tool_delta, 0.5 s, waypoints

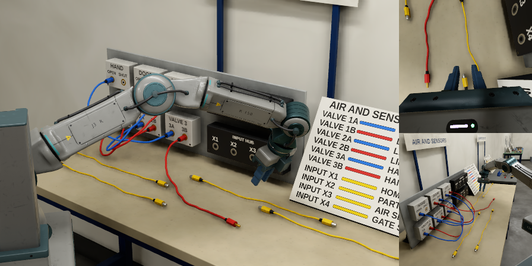R 154 758 1609, -34 87 35, 71 -1 70, 25. Base. Camera 847, 0 36 93, 100 1 0

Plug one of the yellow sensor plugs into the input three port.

R453497510508500485500 B500500500
